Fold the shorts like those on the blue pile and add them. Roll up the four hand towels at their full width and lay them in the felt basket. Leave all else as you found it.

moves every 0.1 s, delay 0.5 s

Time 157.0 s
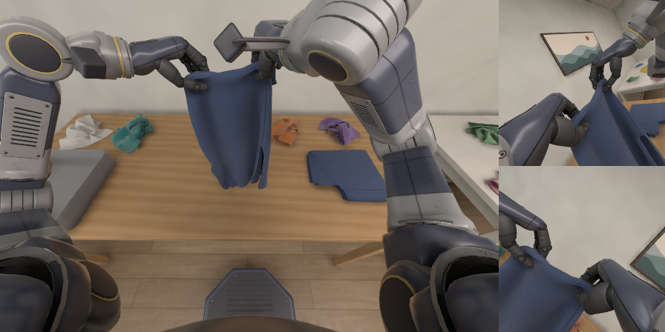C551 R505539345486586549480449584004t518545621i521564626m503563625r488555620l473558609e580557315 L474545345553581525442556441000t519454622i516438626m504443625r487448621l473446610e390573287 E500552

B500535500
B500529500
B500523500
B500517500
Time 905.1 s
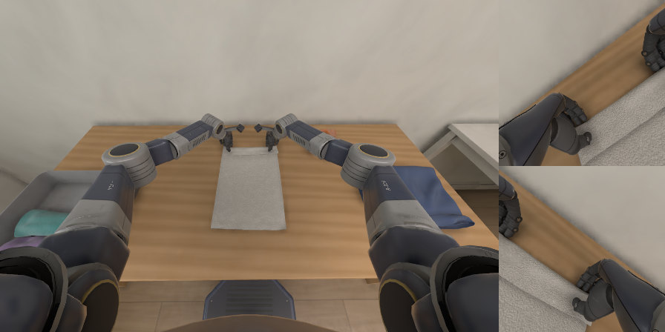C551 R525651401492599491494508599021t515530624i521566625m504565625r487566622l472568610e570579313 L474651401508599492494492400022t515471624i521435625m504434625r488434621l472432609e428578314 E500552

R500501497498500500500t501514496i500492498m500495499r500498500l500498500 L499500497498501500500r500502500
R500500497498500500500m500496499r500498500 L500500498498500500500l500502500
Rt500507498l500499500 L500499498498500500500t501493498m500502500r500501500
Rt500508497i500493498m500497499r500498500l500498500
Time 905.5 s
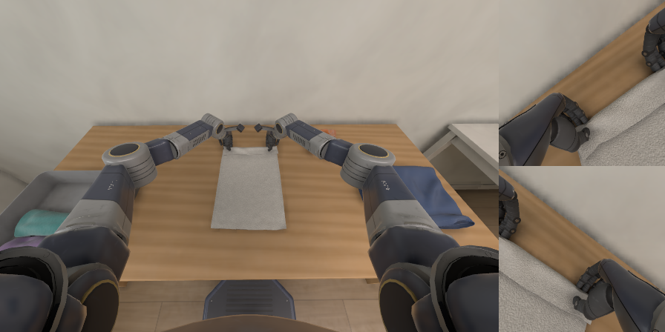C551 R525651401491599490494509599016t515533624i521563625m504563625r487560622l473562610e570579314 L474651401508599490494491401006t516461622i521441624m504439624r488440621l472439609e428578314 E500552

Rm500496499r500497500l500497500 Li500507499r500501500
Lt501492497i500507498m500503499r500501500l500501500
Li500508498r500501500
Ri499493498 Lt501491497r500502500l500502500
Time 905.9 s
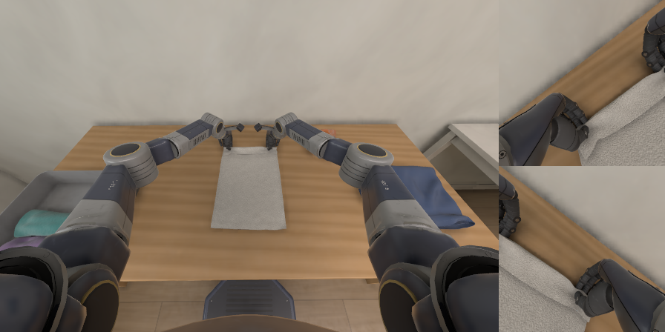C551 R525651400492599487494512599003t517541622i521559624m504559624r487558622l472560610e569579314 L474651400508599488493488401003t516459621i520442624m504441624r488443621l472441609e429578314 E500552

Rt500509497
hold
Ri500492498m500497499r500499500l500499500 Lm500503500
Li500508497
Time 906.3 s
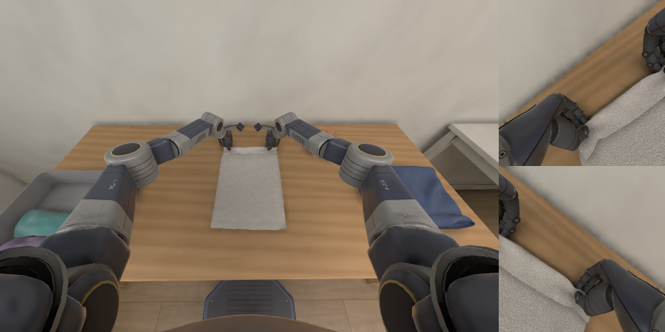C551 R525651400492599487494513599001t517541622i521558624m504557624r487555622l472557610e569579314 L474651400508599487493487401002t516459622i521442625m504442624r488444621l472442609e429578314 E500552

Rt500510496m500496499 Lt501490496m500503499r500501500
Rr500499500l500499500 Ll500501500
Ri499492497 Li499509498
R500495497502500500500r500499500 L500495497503499500500i499509497
R501488495507501500500t500511496 L499488495507499500500
R501486494510501500500 L499486493510499500500m500503499r500501500
R501489493511501501500 L500489493511499500500
R500492494511501501500i500491497r500499500l500499500e517497494 L500492494511499499500
R500494494511501501500m501497499 L500493494511499499500
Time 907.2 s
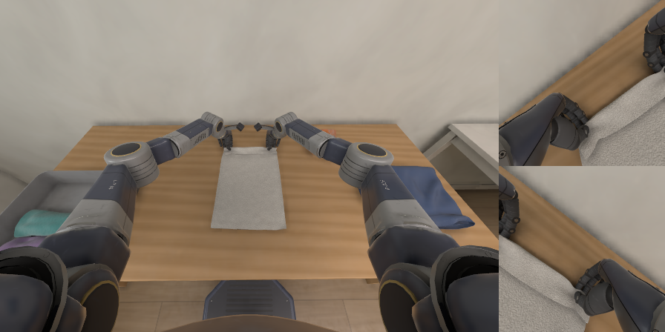C551 R525651400492599487494512599001t517541622i521558625m504556625r487553622l472555610e569579314 L474651400508599487494488401001t516459622i521442625m504443624r488447621l472445609e429578314 E500552

R500494494512501501500 L500494494511499499500e487501494
R500494493512501501500 L500495494512499499500e489502494
R500495493512501500500 L500495493512499500500e490511491
R500497493512501500500m500496498 L500496492512499500500e491518489
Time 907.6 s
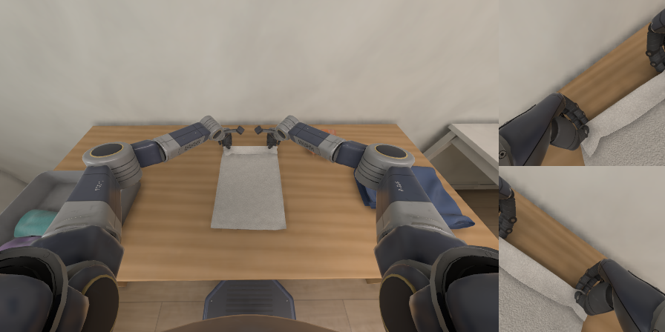C551 R525646398491600502495497600000t516542622i520558625m504556624r487553622l472555610e578577311 L474646399508600502495503400001t516459622i521443625m504444624r488447621l472445609e420576312 E500552

R500497493513501501500 L500497493513499499500e491521487
R500497494513501501500 L500498494514499499500e493523486
R500498494513501501500 L500497494514499499500
R500498493514501501500 L500497493513499500500
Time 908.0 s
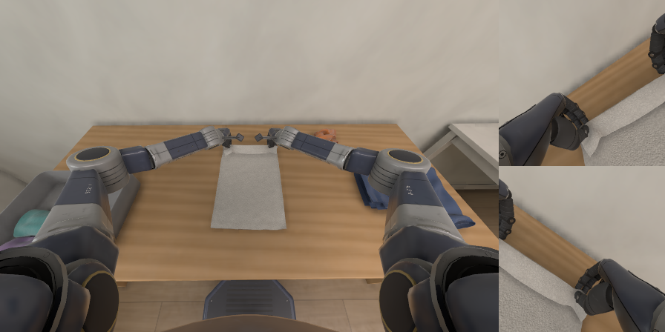C551 R525644397491598518497482598000t517542622i521558625m504556625r487552622l472554610e585578308 L474644397510598518497518402000t516458622i521442625m504443624r488448621l472445609e413577309 E500552

R500498493513501500500 L500498493513499500500
R500499494512501500500 L500500494513499499500
R501500495512501501500 L500500494512499499500
R500501494512501501500e496522484 L500501494512499500500
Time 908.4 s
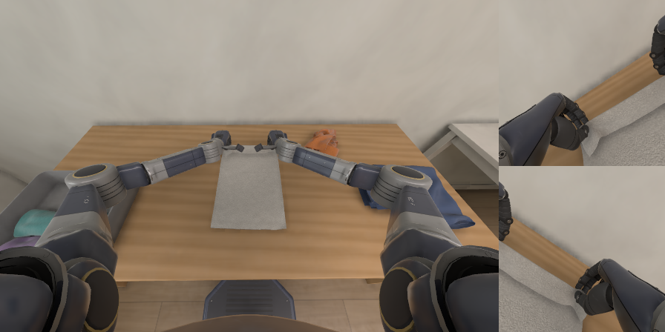C551 R525642395490593536499464593000t517542622i521558625m504556625r487552622l472554610e589586302 L474642395510593536498537407000t516458622i521442625m504443624r488448621l472445609e409585303 E500552

R500501494512501500500e495519485 L500501495512499500500
R500501494512501500500e494518486 L499501495512499500500
R500502491510501500500 L500501491510499499500
R500503485507500500500 L500503485507499499500e500510488
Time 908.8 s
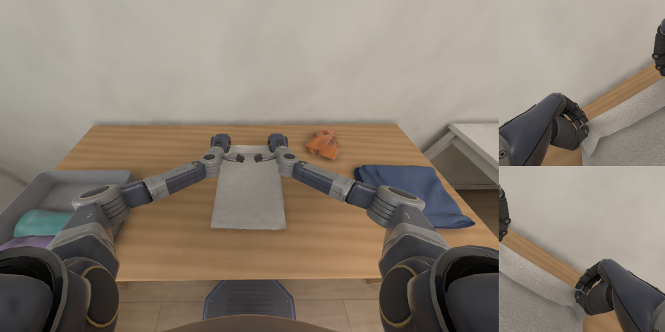C551 R525641393490583555501445583000t517543622i521558625m504556625r487552622l472554610e590598294 L474641393511582556501556417000t516458621i521442625m504443624r488448621l472445609e408597296 E500552

R500503484504500500500 L500503484504500500500
R500503487502500500500 L501503486
R500504489 L500504489
R500504490 L500504490
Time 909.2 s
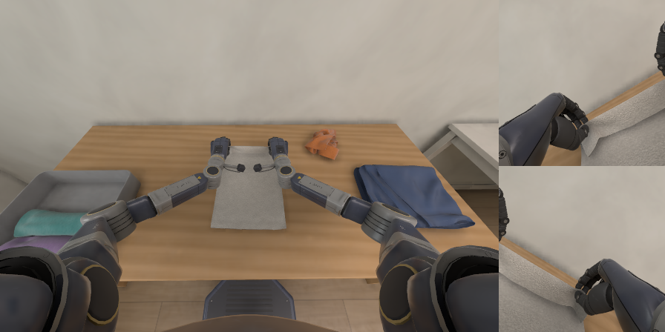C551 R525642391491572569503431572000t517543622i521558625m504556625r487552622l472554610e588607287 L474641392510572569502569428000t516458621i521442625m504443624r488448621l472445609e410606289 E500552

R500506489499500500500 L500506488499500500500
R500508486497500500500 L500508485497500500500
R500507485496500500500 L500507485497500500500
R500506487497500500500 L500506487497500500500
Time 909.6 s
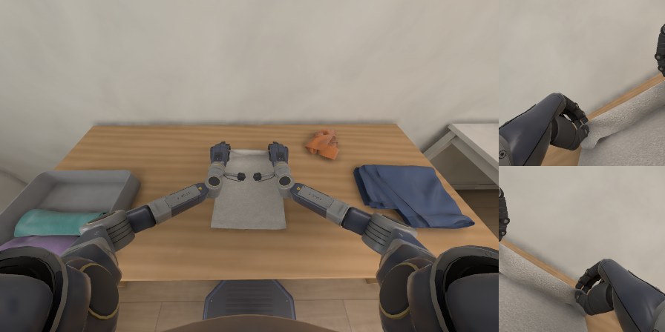C551 R525643386491568573503427569000t517543622i521558625m504556625r487552622l472554610e588612282 L474643386510568573503573431000t516457621i521442625m504443624r488448621l472445609e409610284 E500552

R500503492 L500503492
R501501497
L500500499
hold
